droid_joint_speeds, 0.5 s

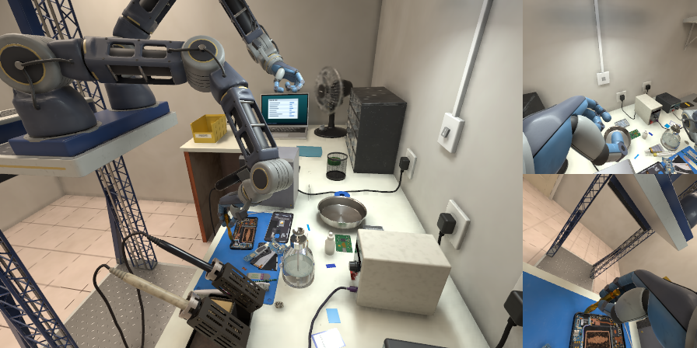R joints -25 90 -43 78 -121 -87 -13, 591 -113 93, -16 1 -99, -89 42 15, 0, tips 13 36 102, 20 50 105, 4 45 102, -9 32 49. L joints 27 39 8 112 -90 -44 95, 723 155 389, 0 -71 -71, -100 0 0, 13, tips 15 -21 90, 14 -58 91, 5 -37 62, -9 -34 55. Torso joints 723. Camera 813 -630 516, -21 87 -45, 98 20 -6

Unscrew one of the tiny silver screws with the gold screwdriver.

[-0.01, -0.03, -0.01, 0.03, -0.01, -0.01, -0.01, 1.00, 0.000, 0.000, 0.000, 0.000, 0.000, 0.000, 0.000, 0.000, 0.000, 0.000, 0.000, 0.000, 0.00, 0.00, 0.00, 0.00, 0.00, 0.00, 0.00, 0.83, 0.000, 0.000, 0.000, 0.000, 0.000, 0.000, 0.000, 0.000, 0.000, 0.000, 0.000, 0.000, 0.000]
